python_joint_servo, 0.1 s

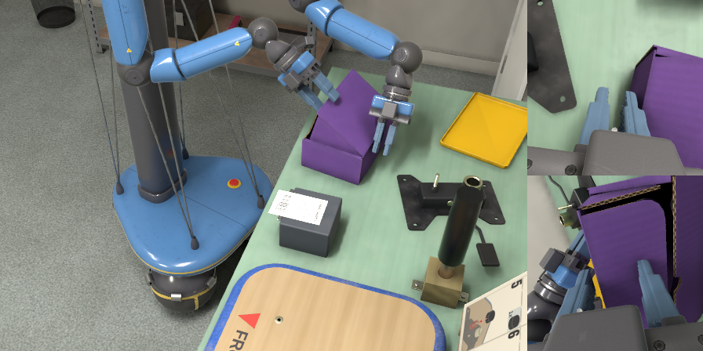R joints -38 -6 117 -28 -66 124, 500 -13 153, 79 7 -61, -60 -5 -80, 48. L joints -11 38 50 34 -76 -75, 659 -15 76, 10 -57 -82, -99 -16 -1, 16. Torso joints 651. Base. Camera 1061 -1123 1049, -41 61 -68, 83 56 0
right.servo_j([-0.658, -0.109, 2.043, -0.494, -1.150, 2.162])
right.gripper.move(0.048)
left.servo_j([-0.186, 0.656, 0.870, 0.589, -1.328, -1.310])
left.gripper.move(0.016)
torso.move(0.651)
base.move(0.000, 0.000, 0.000)

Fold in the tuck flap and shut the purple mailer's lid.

right.servo_j([-0.662, -0.121, 2.019, -0.504, -1.120, 2.184])
right.gripper.move(0.047)
left.servo_j([-0.187, 0.647, 0.880, 0.588, -1.333, -1.302])
left.gripper.move(0.018)
